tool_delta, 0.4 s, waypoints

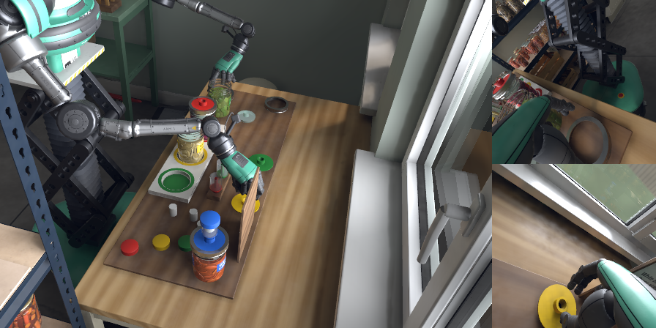R 63 901 920, 4 100 -3, 87 -5 -49, 34, tips 15 22 124, 24 71 125, 7 71 125, -10 40 66, -22 39 60. L -27 906 1494, 0 100 0, 70 0 71, 96, tips 15 12 123, 24 -106 124, 6 -106 125, -10 -40 66, -22 -39 60. Base. Camera 963, 5 65 75, 100 -7 0

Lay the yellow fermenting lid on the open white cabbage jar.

R501500530500500500499t499500500r500500500l500500500 L500500500t500500500i500500500m500501500r500500500l500500500 B500500500
